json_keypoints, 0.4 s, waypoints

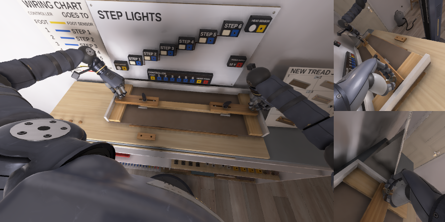R 637 -206 967, 0 0 -100, 37 -93 0, 16, tips 16 29 124, 24 59 125, 6 61 125, -10 43 56, -22 42 51. L 399 458 967, 0 0 -100, -2 100 0, 15, tips 15 -30 124, 24 -61 126, 6 -60 126, -10 -43 56, -22 -41 51. Base. Head 26 56. Camera 114 32 1469, 50 25 -83, 44 -90 0
{"right": {"points": [636.4, -205.3, 1086.9, 630.2, -188.9, 966.8, 643.4, -222.1, 966.9], "thumb": [16.1, 29.3, 124.0], "index": [23.6, 59.2, 125.1], "middle": [6.2, 61.0, 124.8], "ring": [-10.0, 43.3, 55.7], "little": [-22.0, 41.8, 51.1]}, "left": {"points": [398.1, 457.7, 1087.4, 398.2, 475.6, 967.5, 399.0, 440.3, 967.4], "thumb": [14.9, -30.2, 124.2], "index": [24.3, -60.5, 126.4], "middle": [5.7, -60.4, 125.8], "ring": [-9.6, -42.7, 56.0], "little": [-21.8, -41.5, 51.1]}, "base": [0.0, 0.0, 0.000], "head": [0.455, 0.978]}

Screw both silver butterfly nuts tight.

{"right": {"points": [636.3, -206.2, 1085.7, 607.2, -192.3, 965.8, 665.0, -219.4, 965.6], "thumb": [15.1, 17.7, 124.1], "index": [23.6, 76.2, 125.1], "middle": [6.2, 76.0, 124.8], "ring": [-10.0, 40.8, 63.3], "little": [-21.7, 40.4, 56.8]}, "left": {"points": [398.2, 458.0, 1087.1, 375.0, 480.0, 967.1, 421.6, 436.1, 967.1], "thumb": [14.8, -17.7, 124.2], "index": [24.2, -76.1, 125.8], "middle": [5.7, -76.2, 125.2], "ring": [-10.6, -41.3, 62.5], "little": [-20.8, -39.5, 57.5]}, "head": [0.452, 0.978]}
